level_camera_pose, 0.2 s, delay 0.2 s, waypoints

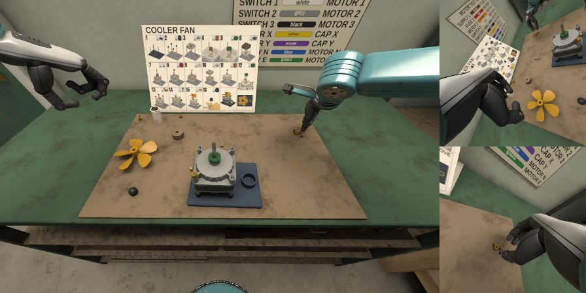R 279 337 400, -1 100 -1, 59 1 81, 24, tips 15 27 124, 24 66 125, 7 66 125. L -284 197 299, 0 100 0, -71 0 -70, 13, tips 17 -27 106, 17 -67 107, 6 -43 75. Base. Head 0 48. Camera 398, 0 74 67, 100 0 0
R570584350499600499559501581024t500500500i500500500m500500500 L429549325500600500429500430013t500500500i500500500m500500500 B500500500 E500500

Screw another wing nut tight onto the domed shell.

R567591352500600499558501582024 B500499500 E503500
